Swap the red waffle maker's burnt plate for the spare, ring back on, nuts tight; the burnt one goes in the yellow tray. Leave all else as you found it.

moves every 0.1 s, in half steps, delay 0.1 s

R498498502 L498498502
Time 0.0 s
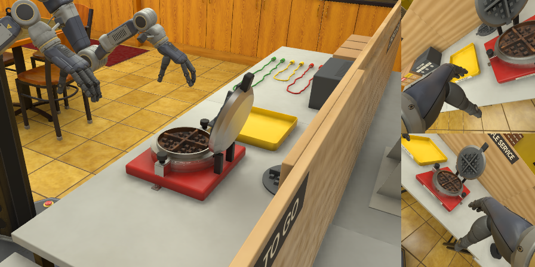C529 R423609502500600500597500474096t515488623i521606624m504606625r487607622l472604602e347602468 L487628580500600500403500526096t515512623i521394624m504394625r487393622l472396602e404621616

hold
Li501500500r500511501l500502501
Li502500500m501500500r500542494l502524507
Li502500500m502500500r502563467l506554496
Lr503549448l507560467
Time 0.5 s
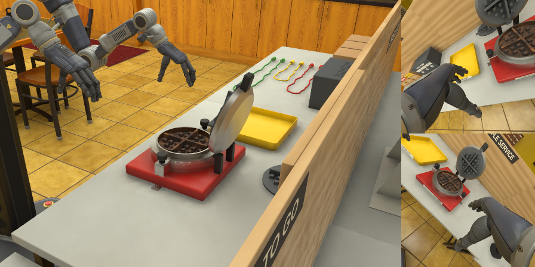C529 R423609502500600500597500474096t515488623i521606624m504606625r487607622l472604602e347602468 L487628580500600500403500526096t515512623i523395624m505394625r488440612l474426609e404621616

Ll505536455
Ll501509467
Ll500499485
Lr500500498l500499496
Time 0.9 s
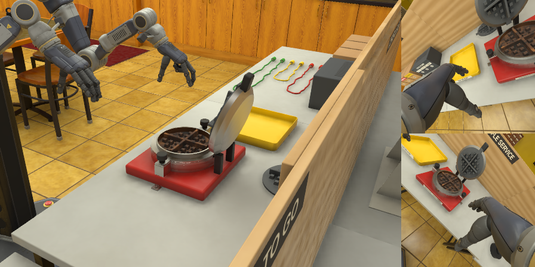C529 R423609502500600500597500474096t515488623i521606624m504606625r487607622l472604602e347602468 L487628580500600500403500526096t515512623i523394624m506394625r490461571l479462564e404621616

Lr500499496l500499497
Ri501500500r500489501l500498501
Ri502500500m501500500r500458494l502476507
Rm502500500r502437467l506446496
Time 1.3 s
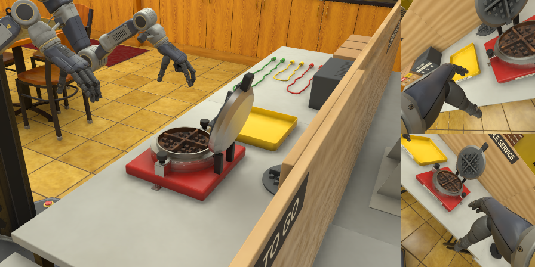C529 R423609502500600500597500474096t515488623i522605624m504606625r487598623l472602604e347602468 L487628580500600500403500526096t515512623i523394624m506394625r490460567l478461560e404621616

Rm502500500r503452448l507440467
Ri501500500l505464455
Rl501491466
Rl500501485
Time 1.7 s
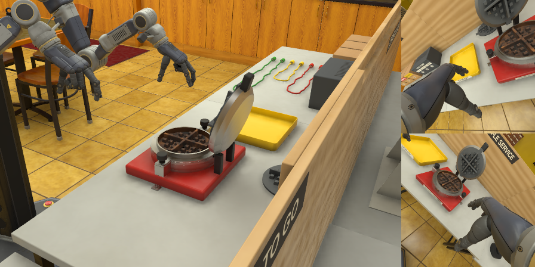C529 R423609502500600500597500474096t515488623i523605624m506606625r490540572l479537569e347602468 L487628580500600500403500526096t515512623i523394624m506394625r490460567l478461559e404621616

Rr500500498l500501496
R500494502r500500496l500501498 L500494502
R500482502r500501497e502482500 L500482502e502482500
R498466502r500500498e500466500 L498466502e500464500
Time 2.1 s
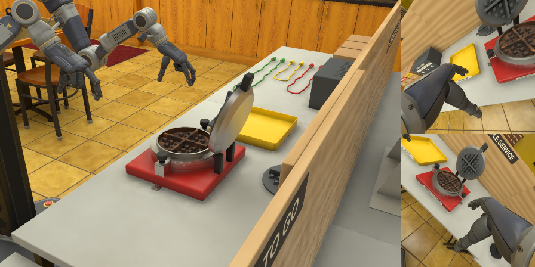C529 R423608502500600500597500474096t515488623i524605624m506606625r490540568l478539560e348601468 L487627580500600500403500526096t515512623i523394624m506394625r490460567l478461559e404620616

R498452502r500500499e502456498 L498452502e502456498
R497448504e509454498 L497448504e505456497
R497452504e507456497 L498452502e504456499
R498460502e500460500 L500460502e502460500
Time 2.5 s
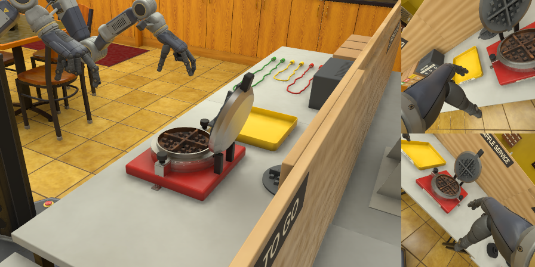C529 R423598502500600500596500474096t515488623i524605624m506606625r490540566l478539560e348592468 L487617581500600500403500526096t515512623i523394624m506394625r490460567l478461559e405612616

R500462502e500462500 L500462502e500460500
R500462502e500462502 L498462502e500460500
R498470502e493466505 L498470502e495462503
Re493482505 Le495478503
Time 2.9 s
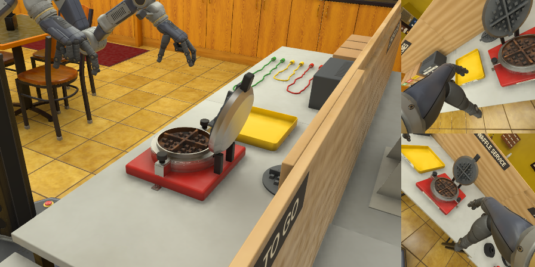C529 R423589502500600500597500474096t515488623i524605624m506606625r490540566l478539560e348582468 L487608580500600500403500526096t515512623i523394624m506394625r490460567l478461559e405601616

R497496504
hold
L500496502
hold
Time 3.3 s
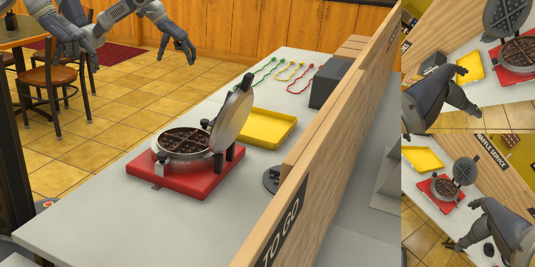C529 R423589502500600500597500474096t515488623i524605624m506606625r490540566l478539560e347581468 L487608580500600500403500526096t515512623i523394624m506394625r490460567l478461559e404600616

hold
B505501497
B513504491
R502500500 B524507484
